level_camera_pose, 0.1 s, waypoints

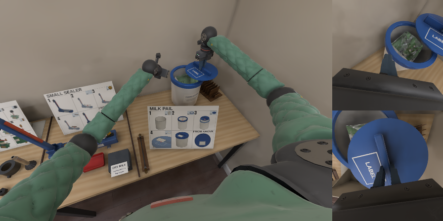R 242 544 826, 0 100 0, 85 0 53, 15. L -4 569 794, 40 64 66, 85 0 -52, 0. Base. Head -20 50. Camera 876, 0 77 63, 100 0 0
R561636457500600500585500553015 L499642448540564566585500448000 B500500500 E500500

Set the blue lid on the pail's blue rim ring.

R551636459500600501575499566000 B499500500 E497497
